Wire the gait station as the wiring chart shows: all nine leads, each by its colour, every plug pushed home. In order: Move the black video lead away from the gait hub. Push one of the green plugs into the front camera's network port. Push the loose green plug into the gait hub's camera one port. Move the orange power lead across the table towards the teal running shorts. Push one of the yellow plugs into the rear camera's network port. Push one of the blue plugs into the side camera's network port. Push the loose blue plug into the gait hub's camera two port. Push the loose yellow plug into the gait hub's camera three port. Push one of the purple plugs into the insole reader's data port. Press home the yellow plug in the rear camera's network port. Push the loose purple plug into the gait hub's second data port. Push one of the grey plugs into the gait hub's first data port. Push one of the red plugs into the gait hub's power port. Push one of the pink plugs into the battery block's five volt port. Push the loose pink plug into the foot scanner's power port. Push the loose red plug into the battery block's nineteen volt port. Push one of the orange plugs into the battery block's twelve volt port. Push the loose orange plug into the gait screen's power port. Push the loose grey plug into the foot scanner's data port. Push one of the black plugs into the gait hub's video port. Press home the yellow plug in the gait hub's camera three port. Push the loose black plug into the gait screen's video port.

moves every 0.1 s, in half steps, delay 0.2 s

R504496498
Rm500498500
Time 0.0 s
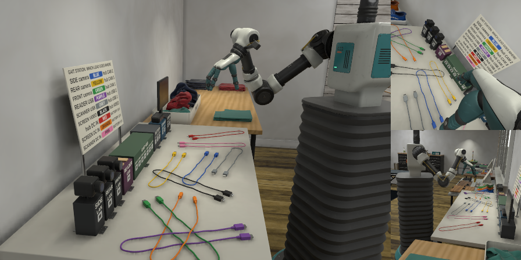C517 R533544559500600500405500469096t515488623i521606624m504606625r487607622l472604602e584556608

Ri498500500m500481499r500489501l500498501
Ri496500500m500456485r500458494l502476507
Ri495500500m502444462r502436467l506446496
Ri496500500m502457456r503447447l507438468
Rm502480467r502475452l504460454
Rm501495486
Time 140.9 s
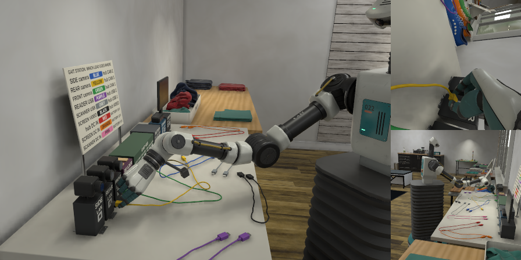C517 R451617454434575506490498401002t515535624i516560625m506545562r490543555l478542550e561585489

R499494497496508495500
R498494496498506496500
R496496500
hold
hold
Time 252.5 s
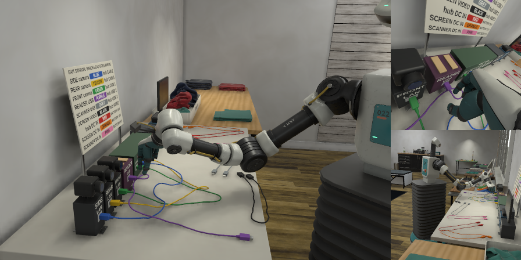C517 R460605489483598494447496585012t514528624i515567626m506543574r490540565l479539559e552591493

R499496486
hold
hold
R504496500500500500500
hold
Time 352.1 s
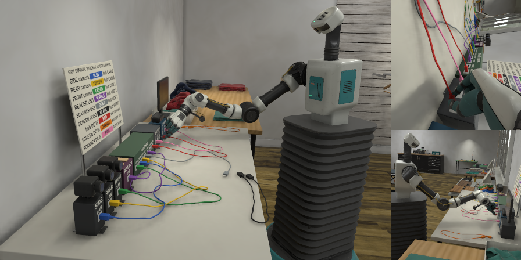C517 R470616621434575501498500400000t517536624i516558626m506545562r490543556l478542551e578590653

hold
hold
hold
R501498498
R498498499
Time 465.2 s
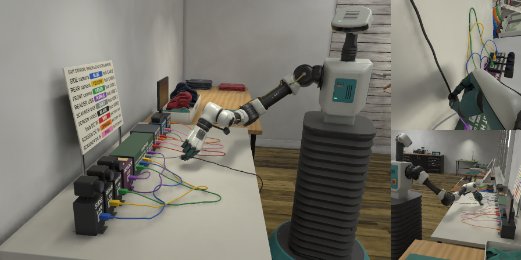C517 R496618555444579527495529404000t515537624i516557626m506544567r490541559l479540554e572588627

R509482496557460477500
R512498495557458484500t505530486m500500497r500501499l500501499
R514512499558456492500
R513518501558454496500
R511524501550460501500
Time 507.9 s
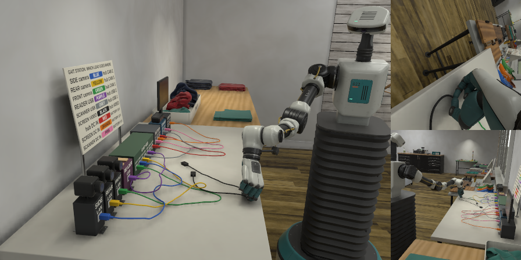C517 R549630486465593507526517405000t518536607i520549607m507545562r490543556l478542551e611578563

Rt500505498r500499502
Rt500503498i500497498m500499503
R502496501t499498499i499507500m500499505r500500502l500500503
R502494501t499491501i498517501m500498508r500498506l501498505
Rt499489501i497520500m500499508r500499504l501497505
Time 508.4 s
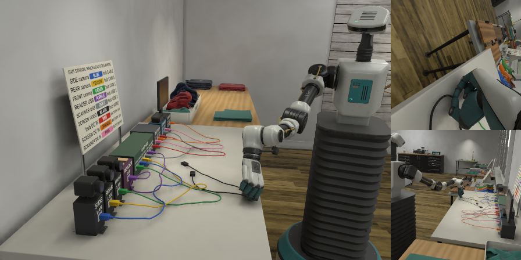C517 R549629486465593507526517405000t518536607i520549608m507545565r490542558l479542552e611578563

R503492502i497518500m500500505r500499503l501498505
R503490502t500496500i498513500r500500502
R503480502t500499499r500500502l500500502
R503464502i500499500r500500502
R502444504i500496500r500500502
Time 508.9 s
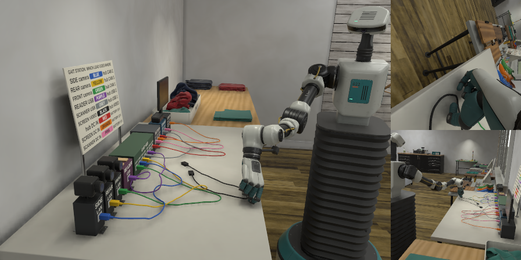C517 R549629486465593507526517405018t517525607i517572607m507543574r490541563l479539559e611578563

R501426503
R502432501r500499501
R503464502
hold
R503496502
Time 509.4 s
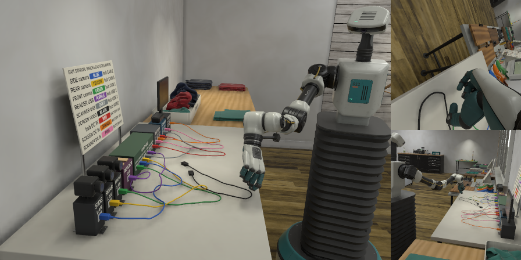C517 R549615486465593507526517405017t517525606i517570607m507543574r490540566l479539559e609576563

hold
Rt500499501i500501502
Rt501494509i498508511
Rt502481517i498521517
Rt499471516i498528514
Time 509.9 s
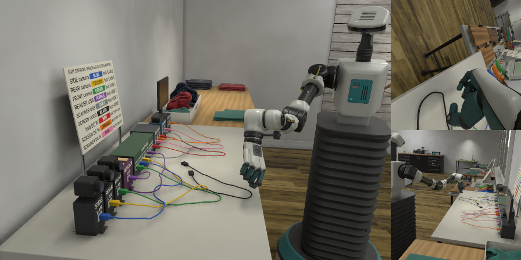C517 R549615486465593507526517405018t517524607i517571609m507543574r490540566l479539559e609576563

Rt498470508i500523506
Rt498481501
Rt498491499i501507499
Rt499497499
R502496501
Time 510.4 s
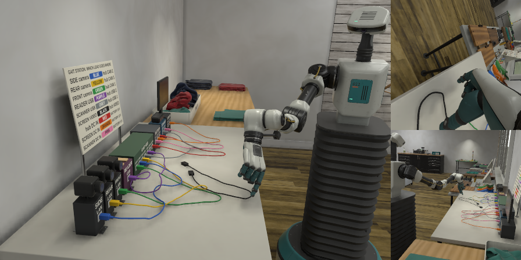C517 R549615486465593507526517405068t516490624i515602625m507543574r490540566l479539559e609576563

R502494504502502501500t500510501i500494501
R505482512503512502500t500516501i500488501
R509472521506524506500t500515501i500488501
R510474527510542510500t500512500
R509482528515556513500t500513500i500492499
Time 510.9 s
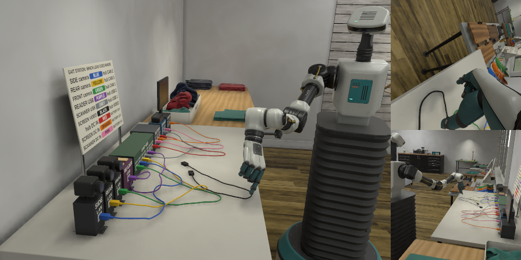C517 R549613488464593511520519404054t515500624i515595627m507543574r490540566l479539559e610577563

R509486528514562515500t500514500i500490500
R508488530514560515500t500513500i500489500
R509488537515552511500t500510500i500488500
R509486540512540507500t500508500i500489500
R507490527509522505500t500498500i500498500
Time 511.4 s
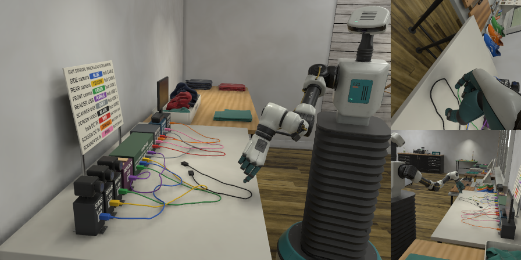C517 R551609497468585542466531411026t515520624i515579626m507543574r490540566l479539559e618580560

Rt500504499i500494499m500500499r500500499l500500499
R503496502t500502500i500496500m500500501r500500501l500501500
Rt500504499i500494499m499500500r500501500l500501500
Rt500499500i499500500m500500501r500500501l500500501
Rt500502500i500497500 B503498497
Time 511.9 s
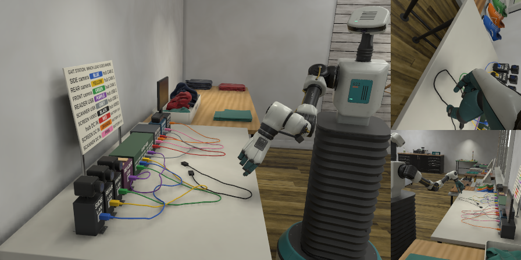C517 R552608501471583548457533416017t515524624i515570625m507543574r490540566l479539559e619581560

Rt500499500i500501500 B510495490
Rt500502500i500497500 B519490480
Rt499500500i499500500 B528484471
B534480464
Rt500499500i500501500 B539477460
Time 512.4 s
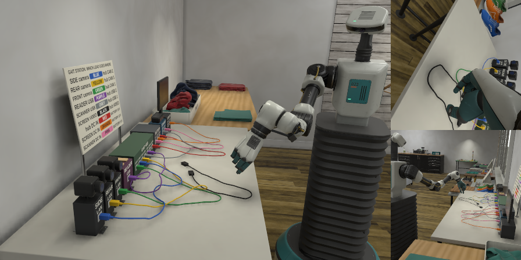C517 R544607503472583549454533418016t515525624i515568625m507543574r490540566l478539560e614580559

B541476457
B540477458
B537478461
B534481465
B527485472
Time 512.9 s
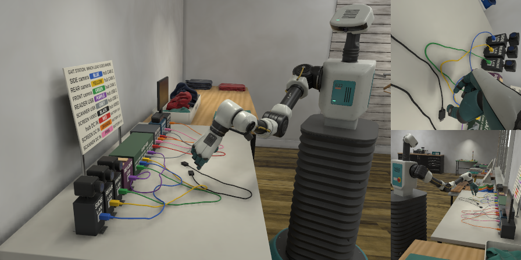C517 R506608514481583552441533426017t515524624i515569625m507543574r490540566l478539560e584581559

B518490481
B509495490
hold
hold
hold
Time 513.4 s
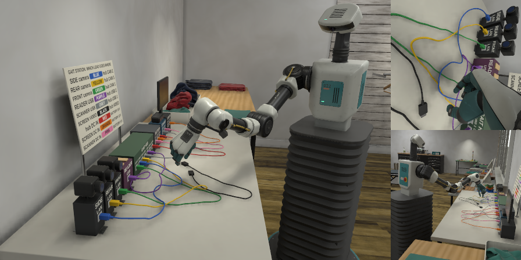C517 R493608520485583554436533430017t515524624i515569625m507543574r490540566l478539560e574581560

hold
hold
hold
hold
hold
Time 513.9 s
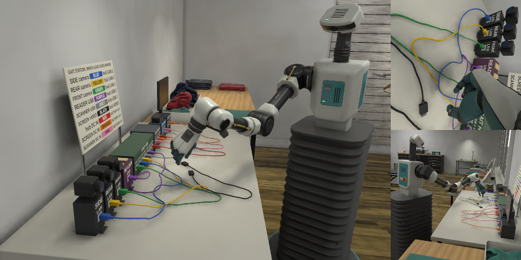C517 R493608520484583554437533430017t515524624i515569625m507543574r490540566l478539560e573581560

hold
hold
R515502522501516507500
R526506543502532517500
R531510547502546529500
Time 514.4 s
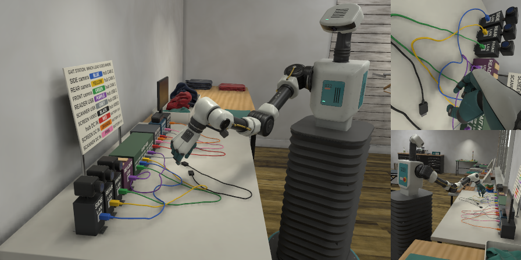C517 R494608522485583554433532433017t515524624i515569625m507543574r490540566l478539560e574582560

R526512540504556537500
R523520532505558540500
R521528524508554539500
R515538513506540529500
R508538502506524517500
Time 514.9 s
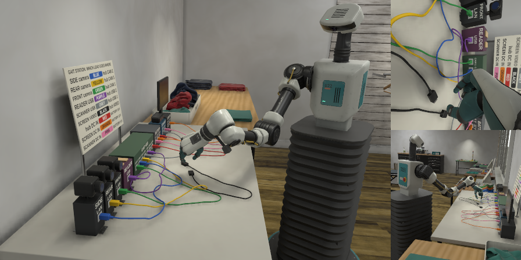C517 R500612532488578562406510468017t515524624i515569625m507543574r490540566l478539560e582592563

R505524499
R504506498501502503500
hold
hold
hold
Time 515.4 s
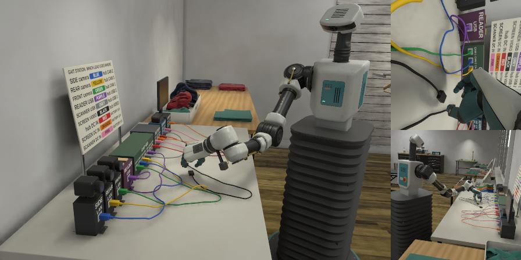C517 R501619532489574566401500483017t515524624i515569625m507543574r490540566l478539560e585593562

hold
R502496501
R499496502
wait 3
R505504496500498500500
R507512492500494500500
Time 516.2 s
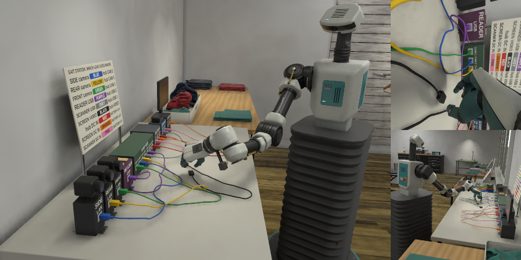C517 R501619532489574566401500483017t515524624i515569625m507543574r490540566l478539560e585593562

R507520492500494500500
R504522493500494500500
R505520496
R503516499
hold
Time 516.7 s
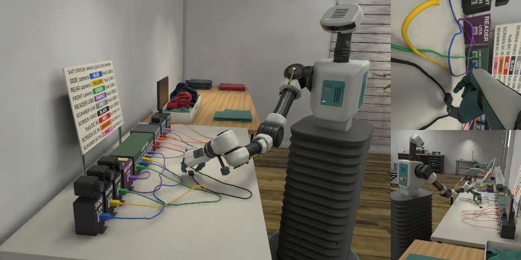C517 R501624531486574566402501479017t515524624i515569625m507543574r490540566l478539560e586594562

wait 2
Rt500504500i500496500
R503498499
Ri500495500
Rt500503500i500495500
Rt500503500i500495500
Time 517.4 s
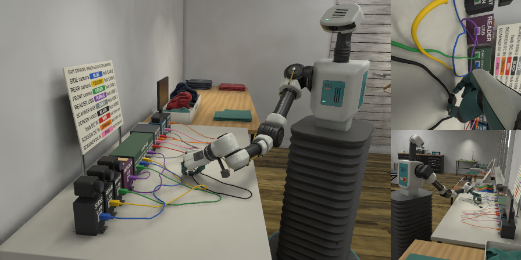C517 R501626531486574566402500479013t515527624i515567625m507543574r490540566l478539560e586594562

Rt500503500i501494500
Rt500503501i501494500
R503498502t500505499i501492498r500500499l500500499
Rt501517495i503481493m500500497r500500497l501500498
Rt503529488i505471486l501500497
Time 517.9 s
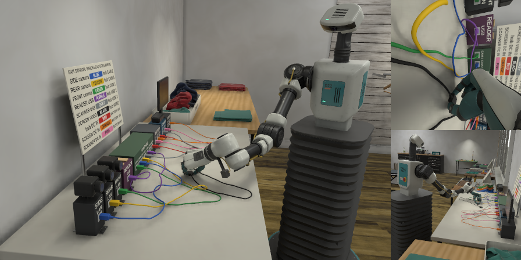C517 R501626530486574565402500479009t515529624i515563626m507543574r490540566l478539560e586594562

R503482502500496500500t504531486i506470485m500500497r500500497
R502454504500488500500t504532486i506468485m500500497r500500497l501500497
R488430514498474499500t504529488i504471487m500500497r500500497
R463424532498456499500t503521493i503479492m500500497r500500497l501500498
R439440550498442499500t502516495i502483494m500500497r500500497l500500498
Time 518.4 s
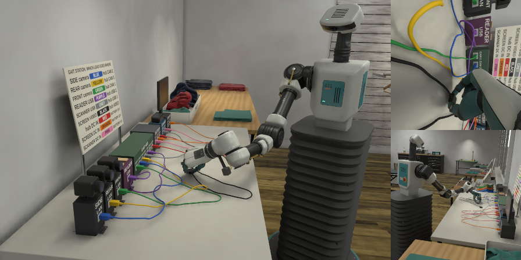C517 R501620531482575564404500473006t515531624i516561626m507543570r490540562l479539556e587596564

R427466564496436500500t503520493i504480492m500500497l500500498
R429486572497436501500t503523492i504476491m500500497r500501497l500500498
R442494577496440502500t504526490i505474488m500500497l500501498
R458496582498444503500t504529488i504470486m500500497
R472498585499448502500t504532486i506468484m500501498r499501499
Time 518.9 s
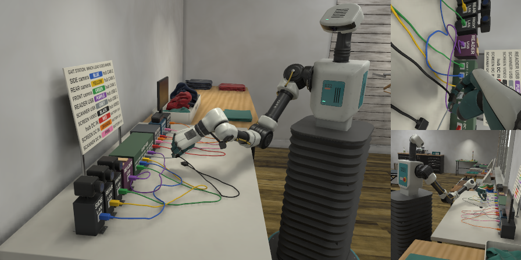C517 R485611543456576548427500432006t515531624i518561626m507544566r490540559l479539553e578602585

R480502588503450499500l500501499
R480506588506452497500m500501499r500501499
R475512573504456498500r500501499l500501499
R466520556497462501500
R458520538495472501500
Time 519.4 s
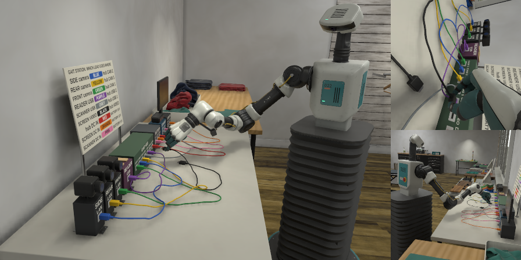C517 R475612564438575523467501406006t515532624i516561626m507545563r490541557l478541551e566594631

R456512521497484501500r500502499
R466504508500492500500t504528488i504471486
R485502503t504520493i503479492l500501499
Rt503515496i501484495
hold
